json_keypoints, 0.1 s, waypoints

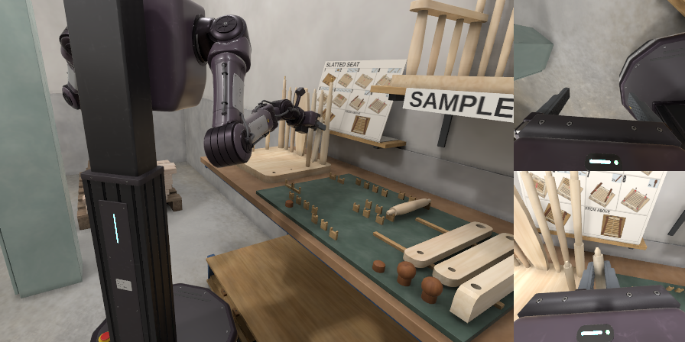R 381 -478 978, 70 -63 -34, -61 -77 19, 17. L 187 270 574, -1 23 -97, -29 -93 -22, 110. Base. Camera -720 -475 1162, 93 20 -32, 22 -98 3
{"right": {"points": [297.2, -402.5, 1019.0, 392.0, -463.7, 974.2, 369.4, -492.5, 981.2]}, "left": {"points": [188.3, 242.4, 691.0, 168.5, 209.1, 560.2, 206.4, 330.3, 588.2]}, "base": [0.0, 0.0, 0.000]}

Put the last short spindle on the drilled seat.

{"right": {"points": [290.1, -384.7, 1011.7, 385.9, -448.8, 976.7, 374.1, -464.8, 979.6]}, "left": {"points": [188.4, 242.4, 691.0, 169.1, 208.8, 560.1, 206.3, 330.2, 588.0]}}
